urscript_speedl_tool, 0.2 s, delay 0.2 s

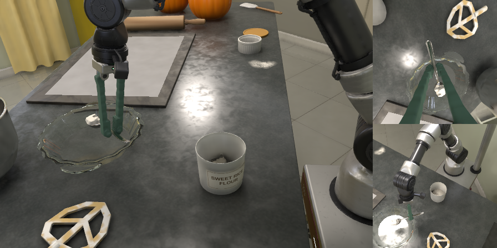R -193 414 598, -16 98 -10, -77 -19 -61, 7. Camera 520, -4 57 82, 100 7 0

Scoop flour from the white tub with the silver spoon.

speedl(in_tool([0.000, 0.000, 0.000, -0.03, 0.03, 0.00]), a=5)
rq_move(255)
